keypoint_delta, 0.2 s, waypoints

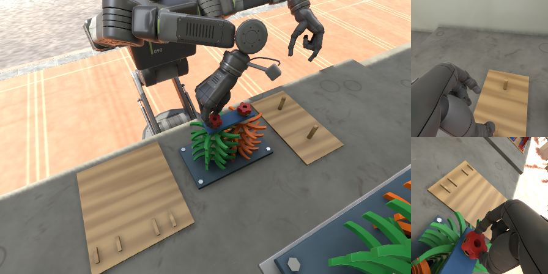R 17 427 378, 0 100 -2, -83 -1 -55, 5, tips -1 34 121, 19 63 125, 7 45 63, -10 43 56, -22 42 51. L 319 393 636, -23 87 -44, -89 0 46, 33, tips 15 -14 124, 15 -80 125, 7 -43 74, -10 -40 66, -21 -39 60. Base. Camera 626, -1 80 60, 100 1 0

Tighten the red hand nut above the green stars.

R498499503495499503506500507t499499500i500500499m500500500r500500500l501499500 L500500501496500501504500497t500499500i500500500m500500500r500500500l500500500 B500500500
